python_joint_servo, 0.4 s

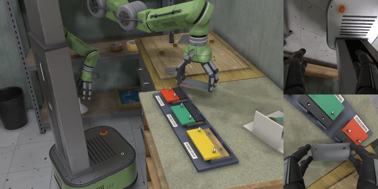R joints 76 8 62 38 128 138 -64, 204 -675 947, 1 1 -100, -44 90 1, 102, tips 18 -60 147, 18 58 147, -18 58 147, -18 -59 146. L joints -6 -32 14 64 159 83 -110, 59 188 552, -42 0 -91, 0 -100 0, 126, tips 18 74 147, 18 -74 147, -18 -74 147, -18 74 147. Torso joints 747. Base. Camera -452 -1395 1465, 44 74 -50, 84 -53 -5
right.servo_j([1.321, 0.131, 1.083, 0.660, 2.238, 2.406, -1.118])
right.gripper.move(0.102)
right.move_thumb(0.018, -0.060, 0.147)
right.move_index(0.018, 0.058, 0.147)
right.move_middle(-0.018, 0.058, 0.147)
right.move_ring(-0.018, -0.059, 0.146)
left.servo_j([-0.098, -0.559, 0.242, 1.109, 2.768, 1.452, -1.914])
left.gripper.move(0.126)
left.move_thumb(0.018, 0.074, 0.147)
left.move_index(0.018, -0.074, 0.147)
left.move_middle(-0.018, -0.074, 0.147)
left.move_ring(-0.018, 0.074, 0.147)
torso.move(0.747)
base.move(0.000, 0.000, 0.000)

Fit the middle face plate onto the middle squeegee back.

right.servo_j([1.489, 0.436, 0.740, 0.644, 2.305, 2.298, -0.570])
right.gripper.move(0.087)
right.move_thumb(0.018, -0.054, 0.148)
right.move_index(0.018, 0.045, 0.148)
right.move_middle(-0.018, 0.046, 0.148)
right.move_ring(-0.018, -0.045, 0.148)
left.servo_j([-0.094, -0.558, 0.241, 1.107, 2.766, 1.451, -1.918])
